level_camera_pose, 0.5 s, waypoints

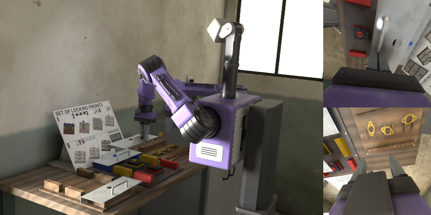R 85 509 2112, 0 100 0, 52 0 85, 66. L -52 510 1893, 0 100 0, -85 0 52, 8. Base. Camera 667, 1 19 98, 100 -6 0
R521627778500600500552500585066 L487627723500600500415500552008 B500500500

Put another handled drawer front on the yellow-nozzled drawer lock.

L492650727500600500415500552000
